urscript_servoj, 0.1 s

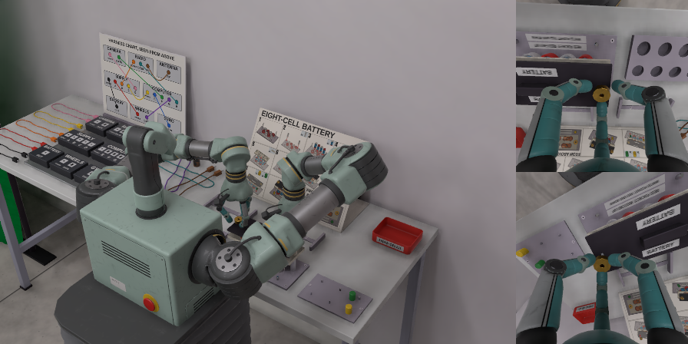R joints 115 22 -124 111 -95 71 -159, 448 -96 129, 0 0 -100, 79 61 0, 22, tips 0 -19 146, 16 10 146, -16 9 147. L joints 79 29 -79 112 -139 123 161, 446 102 112, 0 0 -100, -53 85 0, 34, tips 0 25 146, 22 -13 146, -22 -13 146. Torso joints 343. Base. Camera -717 -860 1263, 67 51 -55, 59 -81 -3
servoj([2.0015, 0.3874, -2.1632, 1.9374, -1.6549, 1.2392, -2.7750]) # right
rq_move(216) # right
set_thumb([0.000, -0.019, 0.146]) # right
set_index([0.016, 0.010, 0.146]) # right
set_middle([-0.016, 0.009, 0.147]) # right
servoj([1.3828, 0.5080, -1.3708, 1.9487, -2.4341, 2.1459, 2.8013]) # left
rq_move(193) # left
set_thumb([0.000, 0.025, 0.146]) # left
set_index([0.022, -0.013, 0.146]) # left
set_middle([-0.022, -0.013, 0.146]) # left
set_torso([0.343])
set_base([0.000, 0.000, 0.0000])

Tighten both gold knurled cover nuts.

servoj([1.9874, 0.3813, -2.1701, 1.9393, -1.6723, 1.2279, -2.7560]) # right
rq_move(244) # right
set_thumb([0.000, -0.014, 0.144]) # right
set_index([0.010, 0.006, 0.143]) # right
set_middle([-0.009, 0.005, 0.143]) # right
rq_move(191) # left
set_base([0.000, 0.000, -0.0001])
